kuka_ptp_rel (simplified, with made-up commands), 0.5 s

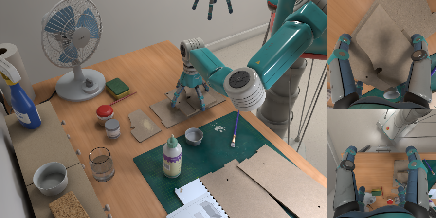R joints 85 21 -62 102 88 -101 7, 354 7 1027, 0 0 -100, 0 100 0, 126, tips 0 -73 123, 72 0 123, 0 72 123, -72 0 123. L joints 36 57 -53 112 -119 88 -78, 377 302 802, -2 4 -100, -68 -73 -2, 126, tips 0 80 118, 81 0 118, 0 -79 119, -79 0 119. Torso joints 468. Camera 241 1199 1610, 19 -70 -69, -97 -25 -1

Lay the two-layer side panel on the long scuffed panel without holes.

L: PTP_REL {A1 1.00, A2 -5.46, A3 -2.56, A4 -7.76, A5 -2.72, A6 -2.69, A7 -2.23}
L: SET_index({index_x 0.9, index_y 0.0, index_z 0.0})
